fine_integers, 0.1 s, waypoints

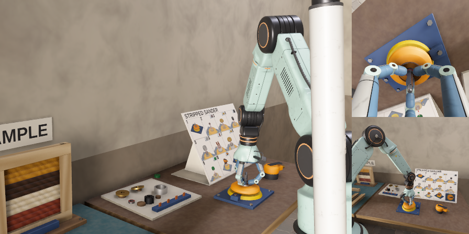R 322 -320 895, 0 0 -100, 87 49 0, 16, tips 0 -17 132, 14 7 132, -13 7 132. Base. Camera -204 850 1365, 57 -80 -18, -81 -59 3
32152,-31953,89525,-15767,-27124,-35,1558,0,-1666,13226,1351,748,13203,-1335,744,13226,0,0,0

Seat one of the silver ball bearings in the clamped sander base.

32133,-31960,88185,-15806,-27134,-89,58,0,-1049,12873,451,264,12633,-435,262,12659,15,9,1
